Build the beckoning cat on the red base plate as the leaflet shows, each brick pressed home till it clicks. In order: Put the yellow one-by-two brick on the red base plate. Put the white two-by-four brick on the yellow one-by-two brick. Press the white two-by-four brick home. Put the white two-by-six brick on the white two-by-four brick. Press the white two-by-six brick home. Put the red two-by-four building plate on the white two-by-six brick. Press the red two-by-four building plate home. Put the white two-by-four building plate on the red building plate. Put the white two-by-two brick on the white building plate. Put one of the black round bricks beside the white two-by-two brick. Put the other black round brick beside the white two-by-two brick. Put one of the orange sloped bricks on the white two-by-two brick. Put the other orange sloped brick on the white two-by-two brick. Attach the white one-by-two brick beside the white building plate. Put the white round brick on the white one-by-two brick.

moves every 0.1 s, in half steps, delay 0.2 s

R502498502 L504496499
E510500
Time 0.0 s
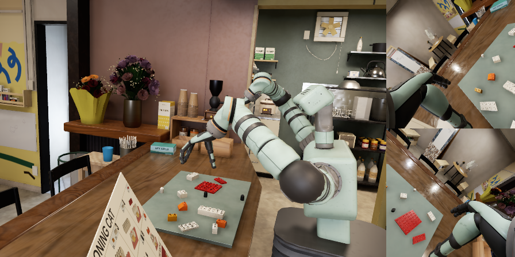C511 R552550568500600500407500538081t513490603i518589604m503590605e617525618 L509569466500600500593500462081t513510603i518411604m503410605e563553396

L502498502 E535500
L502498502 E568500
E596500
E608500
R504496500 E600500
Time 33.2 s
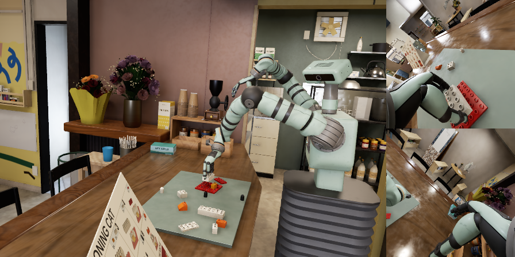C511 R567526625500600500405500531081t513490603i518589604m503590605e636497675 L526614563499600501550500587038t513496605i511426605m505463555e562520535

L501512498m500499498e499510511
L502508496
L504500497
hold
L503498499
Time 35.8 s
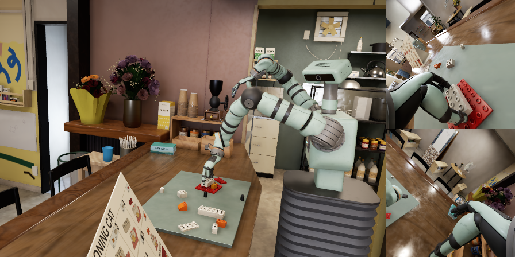C511 R567526625500600500405500531081t513490603i518589604m503590605e636497675 L525619560500600500550500587039t514495605i514426606m506462552e562520537

L509498496500486500500e506498514
L507500495500488500500e507498517
L507502495e503502508
L506504497e502502505
L504502497
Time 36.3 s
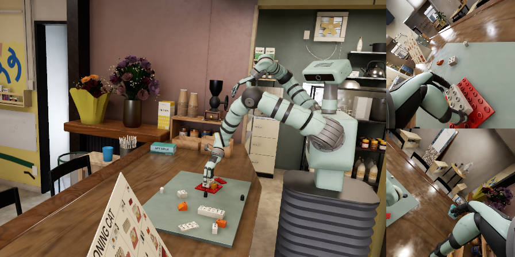C511 R567526625500600500405500531081t513490603i518589604m503590605e636497675 L526619559500600500543500590039t514495605i514426606m506462552e563520539

L504500497
L504502497
hold
L501502498
L501504498
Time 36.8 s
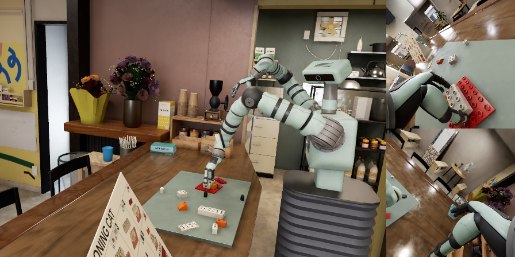C511 R567526625500600500405500531081t513490603i518589604m503590605e636497675 L527620559500600500543500590039t514495605i514426606m506462552e563520540

L503504499
hold
L501504498
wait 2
Lt503473497i501527496
L504502497t501491500i500509500
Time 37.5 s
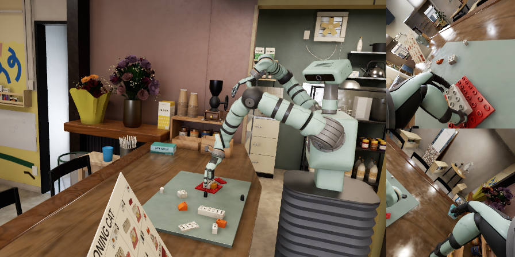C511 R567526625500600500405500531081t513490603i518589604m503590605e635497675 L527620559500600500543500590039t514496605i514426606m506462552e563521540

Lt500501500i500499500
L501500498t500501500i500499500
L501492498t500501500i500499500
L504482497t500502500i500498500
L503476495t500506500i500494500m500500502
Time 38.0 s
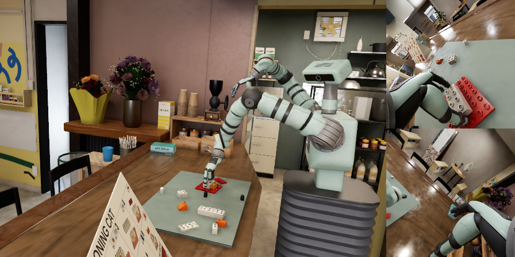C511 R567526625500600500405500531081t513490603i518589604m503590605e635497675 L527621559500600500543500590042t513498605i514424606m506462552e563521540

L498474490i499493500m500501505
L489480474i499497500
L481490458m500500505
L480498456t499500500m500500505
L485504465m500500505
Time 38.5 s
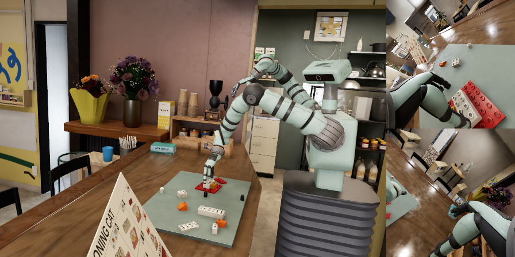C511 R567526625500600500405500531081t513490603i518589604m503590605e636497675 L525616555500600500543500590051t513504605i513418606m505463557e564517537

L492510480
L499512493
L503516499
L504520502
L504526500t500499500
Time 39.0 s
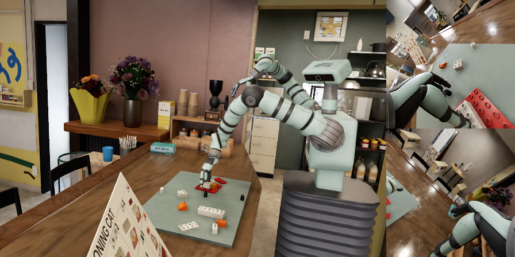C511 R567526625500600500405500531081t513490603i518589604m503590605e636497675 L522618549500600500543500590051t513504605i513418606m505463562e562518532

L503530499
L503532499t500498500
L504526502
L504518505t500496501
L506508506t501495501
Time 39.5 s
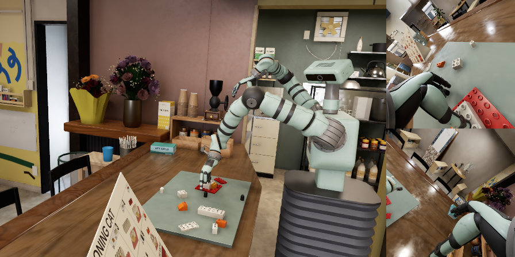C511 R568526624500600500405500531081t513490603i518589604m503590605e635497675 L522620549501600503543497590053t512506604i513418606m505463562e561520530

L507502504t501495501
L506498501
L504498500t502497501
hold
L504500497
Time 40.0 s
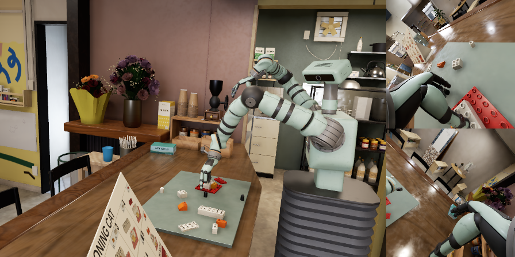C511 R567526625500600500405500531081t513490603i518589604m503590605e635497675 L522619549501600502543498590050t512503604i513418606m505463562e561519531

hold
L503498499t500496500i499502499
L503492499t500491500i500507500
L502480496t500488500i500511500
L501464480t500498500i500503500
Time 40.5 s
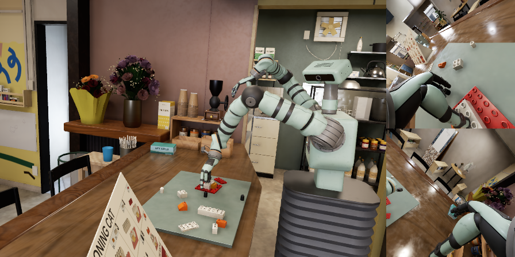C511 R567526625500600500405500531081t513490603i518589604m503590605e636497675 L522619549500600500543499590049t513503605i513419606m505463562e562519532

L504454459t500487500i500514500m500500498
L507460422500496500500t500498500i500502500m500501500e504470423
L507470388500494500500i500503500m500500501e497492374
L506482372500494500500t500499499i500503499m500500501e501514344
L507490368500494500500t499500500i500500499e513532339
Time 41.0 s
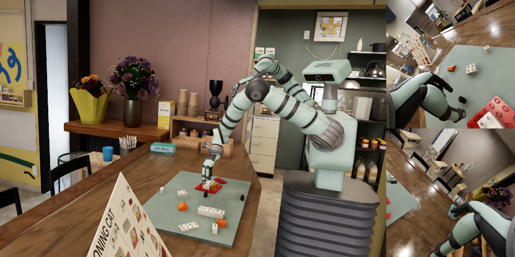C511 R567526625500600499405500531081t513490603i518589604m503590605e636497675 L523610537500600500541500591029t513489605i513432606m506463562e563512522

L507496370i500499500e528546345
L505498378500496500500e538552364
L506508404498494499500e534544405
L505514435e523534444
L505518469499498502500e506528476
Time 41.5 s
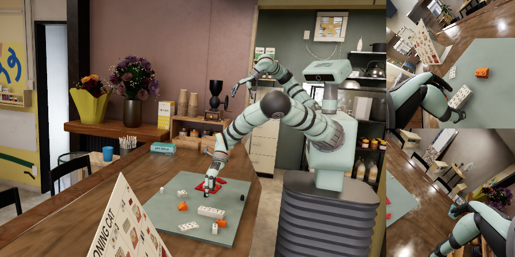C511 R567526624500600500405500531081t513490603i518589604m503590605e635497675 L524609503500600501537499593030t512490605i513431605m505463562e569520480

L502518492
L502514501
L504508502
hold
L504498502
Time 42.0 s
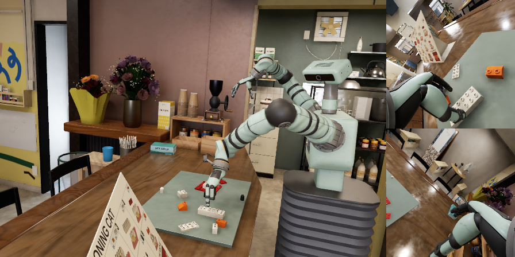C511 R567526625500600500405500531081t513490603i518589604m503590605e635497675 L524614496500600500536500593030t512490605i513431606m505463562e572526472

hold
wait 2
L502496501
L501496503
hold
L503496504
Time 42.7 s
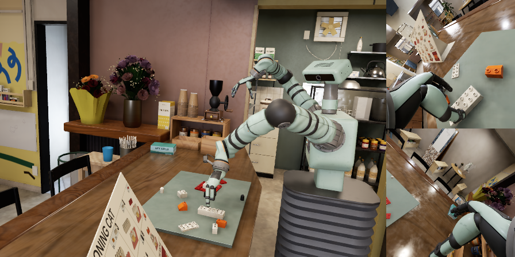C511 R567526624500600500405500531081t513490603i518589604m503590605e635497675 L524614496500600500536500593030t512490605i513431606m505463562e571526472

hold
hold
hold
L505506498
L509516496500498500500
L508522497
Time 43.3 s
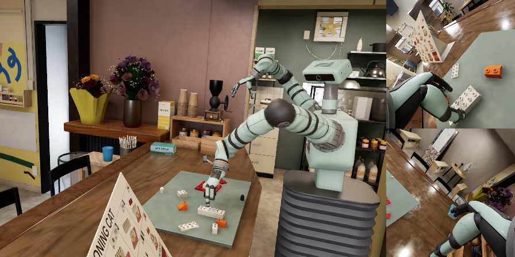C511 R567526624500600500405500531081t513490603i518589604m503590605e635497675 L524614497500600500536500593030t512490605i513431606m505463562e571526473

L507524499
L504522500
L502516501
L502508501
L504504502
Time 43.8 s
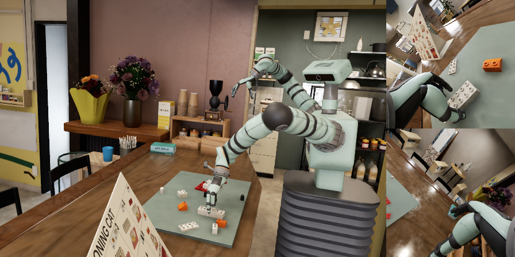C511 R567526624500600500405500531081t513490603i518589604m503590605e635497675 L525621496500600500535500594030t512490605i513431606m505463562e569529474

hold
hold
hold
L503498499t500495500i500505500
hold
L503498499i500505500
